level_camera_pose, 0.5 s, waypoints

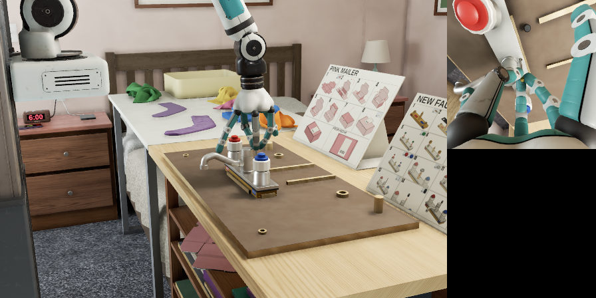R 78 337 1306, 5 100 1, 59 -2 -80, 4, tips 0 -8 147, 97 -32 140, 7 9 147, -7 8 147, -96 -31 142. Base. Camera 457, -1 26 97, 100 2 0
R519584576505600501559498420004t500500500i500500500m500500500r500500500l500500500 B500500500

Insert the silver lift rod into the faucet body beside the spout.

R519584576505600501559498420012t500494500i501500499m504505500r497505500l499500499
